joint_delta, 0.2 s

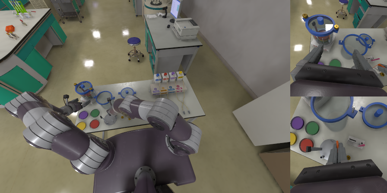R joints -53 49 58 43 89 -12 110, 427 213 148, 47 26 -84, 50 -87 1, 6. L joints 47 47 35 81 104 47 20, 500 432 240, 77 -21 -60, -27 -96 -1, 94. Torso joints 953. Base. Camera 11 -8 965, 52 -9 -85, -16 -99 0

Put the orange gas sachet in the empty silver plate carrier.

R458493637348444414628501 L500501500499500500500500 B500500500
